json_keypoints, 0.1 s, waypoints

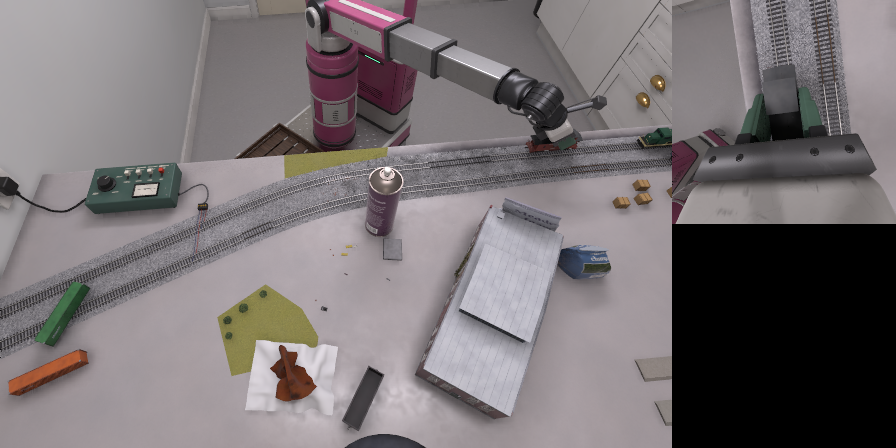R 77 954 71, -48 47 -74, 70 72 0, 35. Camera 1014 952 832, -38 -34 -86, -64 76 -2
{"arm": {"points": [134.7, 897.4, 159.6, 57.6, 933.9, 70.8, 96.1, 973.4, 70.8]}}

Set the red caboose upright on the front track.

{"arm": {"points": [133.6, 897.4, 150.4, 59.9, 937.4, 61.7, 91.4, 969.8, 61.6]}}
